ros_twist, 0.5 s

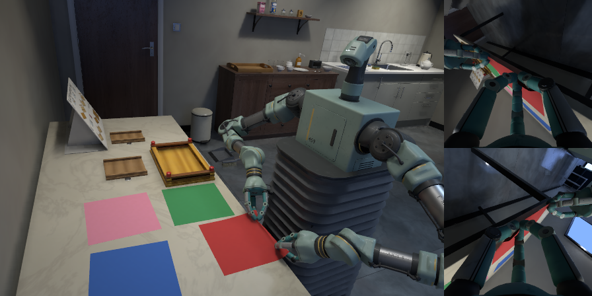R 327 -1 14, 29 74 -60, 22 56 80, 1, tips 0 -5 149, 7 6 149, -7 7 149. L 331 159 15, 26 -76 -60, -19 57 -80, 0, tips 0 9 148, 5 -5 149, -5 -5 148. Base. Camera 867 716 693, -42 -80 -43, -90 42 9

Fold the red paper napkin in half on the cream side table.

right_twist: {linear: {x: 0.027, y: 0.004, z: 0.048}, angular: {x: 0.07, y: 0.54, z: 0.00}}
right_gripper: {position: 0.000}
right_thumb: {thumb_x: 0.000, thumb_y: 0.000, thumb_z: 0.000}
right_index: {index_x: 0.000, index_y: 0.000, index_z: 0.000}
right_middle: {middle_x: 0.000, middle_y: 0.000, middle_z: 0.000}
left_twist: {linear: {x: 0.029, y: -0.006, z: 0.048}, angular: {x: -0.05, y: 0.56, z: 0.00}}
left_gripper: {position: 0.001}
left_thumb: {thumb_x: 0.000, thumb_y: 0.000, thumb_z: 0.000}
left_index: {index_x: 0.000, index_y: 0.000, index_z: 0.000}
left_middle: {middle_x: 0.000, middle_y: 0.000, middle_z: 0.000}
cmd_vel: {linear: {x: 0.000, y: 0.000}, angular: {z: 0.000}}
